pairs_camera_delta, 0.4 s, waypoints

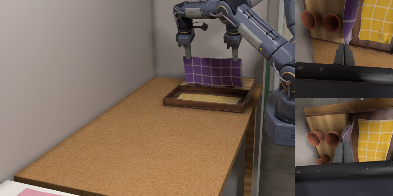R 387 -177 1606, 16 81 56, -36 58 -73, 2. L 191 -195 1689, 16 81 56, -36 57 -73, 2. Base. Camera 550, -5 -95 -32

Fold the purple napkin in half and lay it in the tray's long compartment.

R: position x=+0 y=+0 z=-2 grip=+3 | L: position x=-2 y=+1 z=-3 grip=+3 | base forward=+0 left=+0 turn_left=+0.0
